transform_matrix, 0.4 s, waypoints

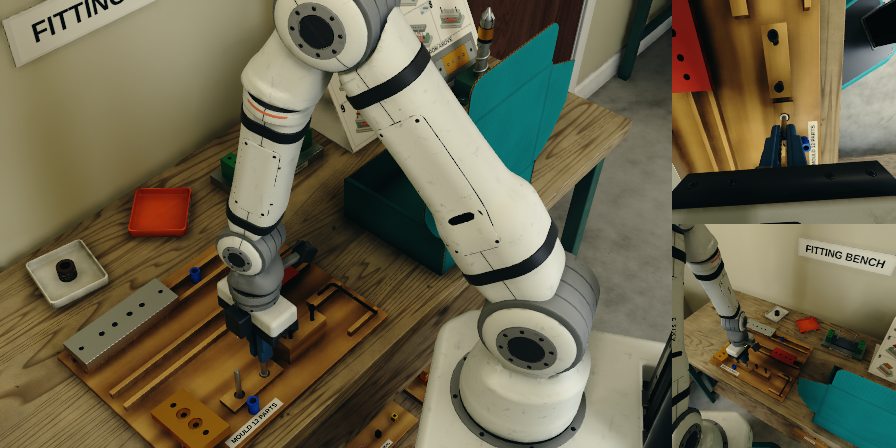R 414 -59 925, 0 0 -100, -87 49 0, 6. Base. Camera 137 646 1913, 17 -69 -70, -97 -23 0
matrix: -0.494 -0.869 0.004 0.414 -0.869 0.494 0.003 -0.059 -0.004 -0.002 -1.000 0.925; gripper: 0.006
base: 0.000 0.000 0.000

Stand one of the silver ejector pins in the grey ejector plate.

matrix: -0.494 -0.869 0.008 0.417 -0.869 0.494 0.002 -0.070 -0.005 -0.006 -1.000 1.019; gripper: 0.000
